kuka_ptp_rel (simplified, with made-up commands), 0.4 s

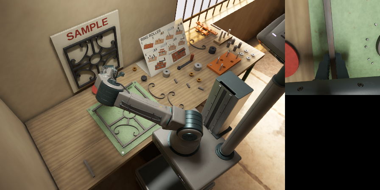R joints 40 66 -55 93 64 57 49, 205 -534 63, 0 0 -100, -22 98 0, 12. Torso joints 580. Base. Camera 481 274 1134, -33 -52 -79, -85 52 0

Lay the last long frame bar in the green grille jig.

PTP_REL {A1 2.17, A2 2.07, A3 0.69, A4 -2.00, A5 0.90, A6 -0.01, A7 2.80}
GRIP(0.0)
